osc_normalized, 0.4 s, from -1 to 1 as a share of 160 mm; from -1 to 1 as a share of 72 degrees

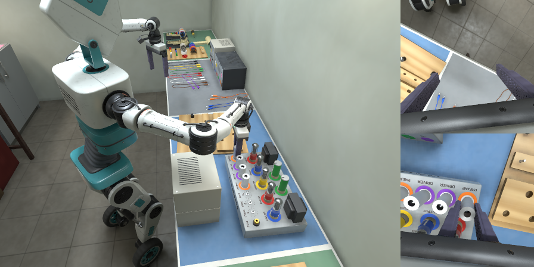R 433 -466 110, 1 0 -100, 61 80 1, 29. L 480 177 283, 0 0 -100, 0 100 0, 128. Base. Camera -259 -953 916, 52 56 -64, 72 -69 -1

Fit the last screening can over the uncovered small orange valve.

[-0.002, 0.000, -0.040, 0.000, 0.000, 0.000, 1.00, 0.000, 0.000, 0.000, 0.000, 0.000, 0.000, -1.00, 0.000, 0.000, 0.000]
